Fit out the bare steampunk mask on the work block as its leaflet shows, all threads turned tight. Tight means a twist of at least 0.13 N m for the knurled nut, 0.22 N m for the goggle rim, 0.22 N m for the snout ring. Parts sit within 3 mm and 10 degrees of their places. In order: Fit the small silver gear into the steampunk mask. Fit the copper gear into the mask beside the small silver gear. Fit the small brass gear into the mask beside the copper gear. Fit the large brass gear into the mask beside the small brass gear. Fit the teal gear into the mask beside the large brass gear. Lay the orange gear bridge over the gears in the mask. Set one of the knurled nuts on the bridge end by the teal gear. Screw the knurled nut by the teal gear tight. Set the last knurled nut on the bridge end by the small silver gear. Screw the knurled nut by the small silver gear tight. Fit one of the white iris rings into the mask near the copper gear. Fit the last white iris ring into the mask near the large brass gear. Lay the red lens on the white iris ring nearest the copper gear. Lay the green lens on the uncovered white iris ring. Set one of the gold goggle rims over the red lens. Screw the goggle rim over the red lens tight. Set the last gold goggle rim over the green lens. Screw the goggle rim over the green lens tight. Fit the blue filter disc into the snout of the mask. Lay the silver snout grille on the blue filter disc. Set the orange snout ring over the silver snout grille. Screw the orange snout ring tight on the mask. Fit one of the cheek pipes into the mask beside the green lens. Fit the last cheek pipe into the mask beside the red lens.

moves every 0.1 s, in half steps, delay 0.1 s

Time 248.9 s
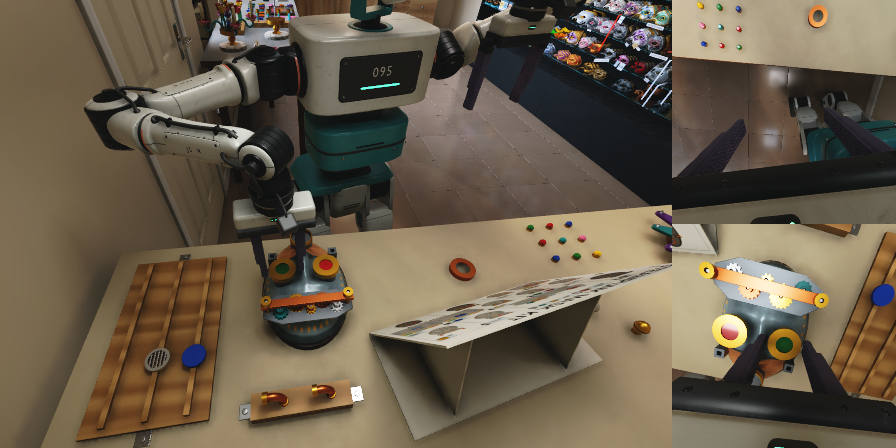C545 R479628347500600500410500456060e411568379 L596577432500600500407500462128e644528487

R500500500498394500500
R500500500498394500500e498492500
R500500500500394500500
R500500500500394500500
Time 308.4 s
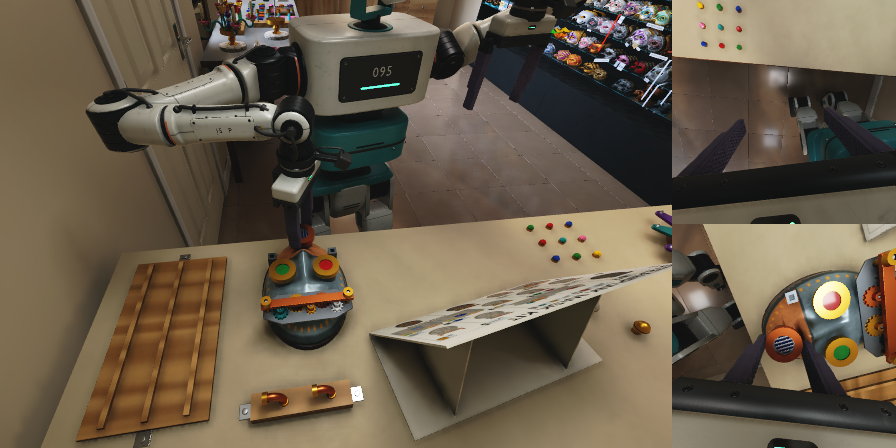C545 R487627370500600500466500406059e412568378 L596577432500600500407500462128e644528487

R500500500500586500500e498492500
R500500502500602500500
R500500502500608500500
R500500502500608500500
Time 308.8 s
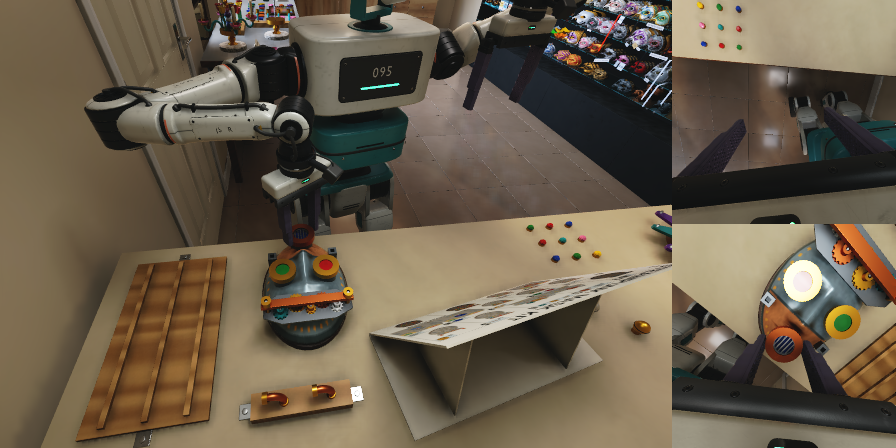C545 R487627370500600500414500449059e412567378 L596577432500600500407500462128e644528487

R500500502500608500500
R500500502502608500500
R502500502502608500500e502494498
R502500502502606500500
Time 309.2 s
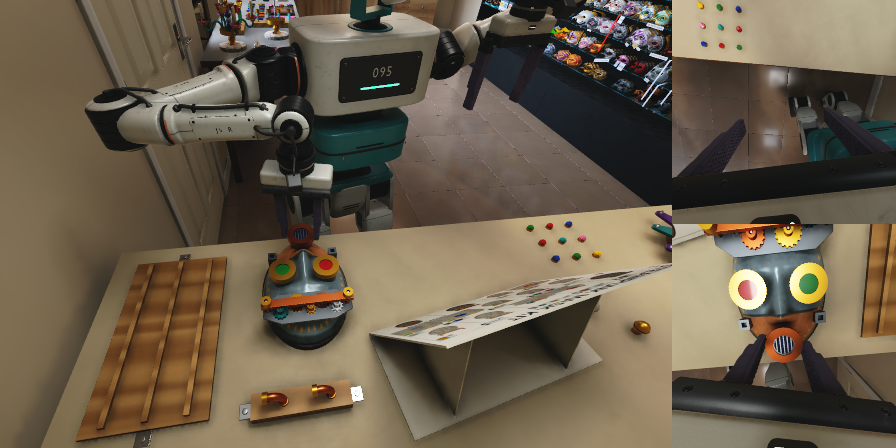C545 R486627370500600500404500529059e412567378 L596577432500600500407500462128e644528487

R502500502500592500500
R502500502500574500510
R502500502500544500507
hold
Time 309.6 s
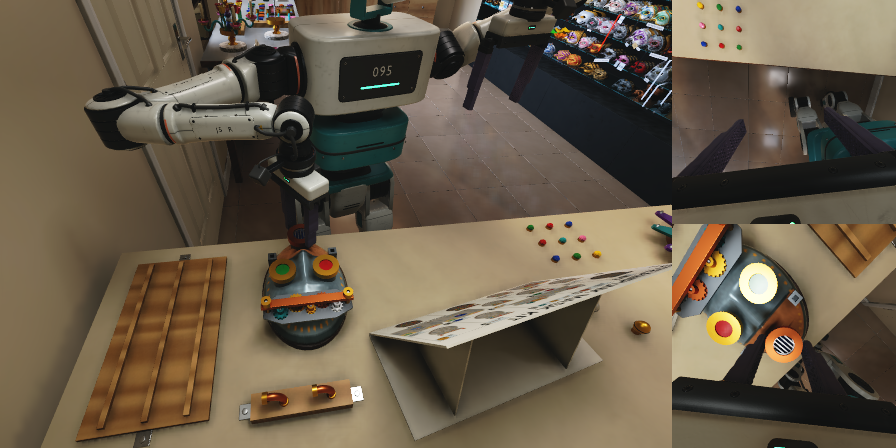C545 R486628370500600499441500580059e412567378 L596577432500600500407500462128e644528487

hold
R500500500502494500500
R500500500502468500500
R500500500500438500500
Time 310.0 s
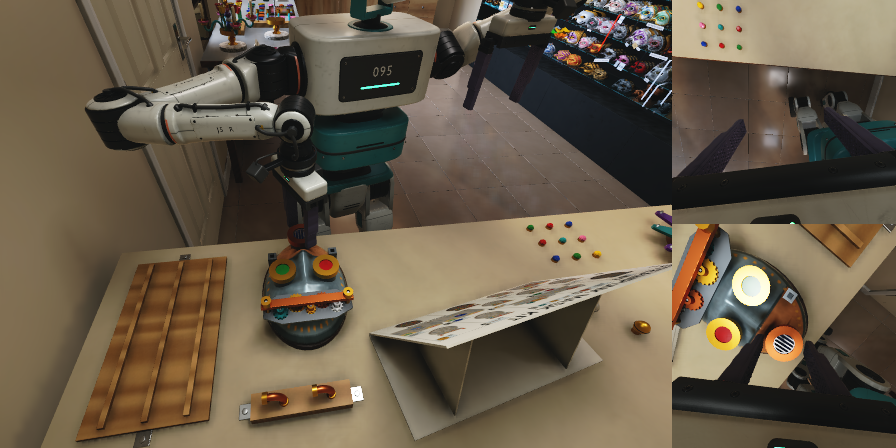C545 R487627371500600500439500579066e412567378 L596577432500600500407500462128e644528487

R500500500500414500500
R500500500500398500500e496496500
R500500498500392498500
R500500500500392500500
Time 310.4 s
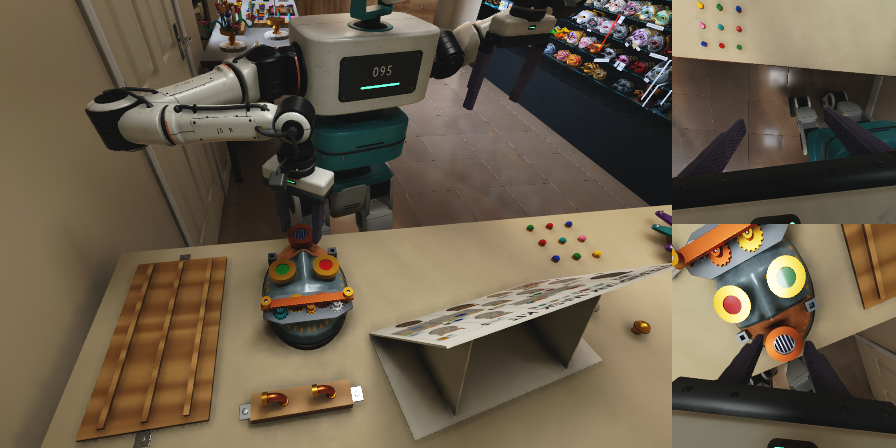C545 R487627371500600500402500522066e412567378 L596577432500600500407500462128e644528487

R500500500500392500500
R500500500500392500500
R500500500500392500500
R500500500500394500500e502494498
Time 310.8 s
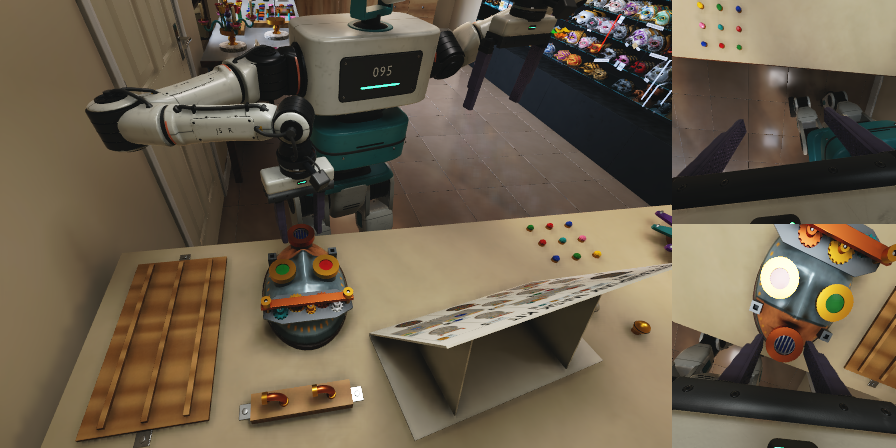C545 R487627371500600500418500443066e412568378 L596577432500600500407500462128e644528487

R500500500500406500500
R500498500500426500500
R500500500500458500500
R500500500
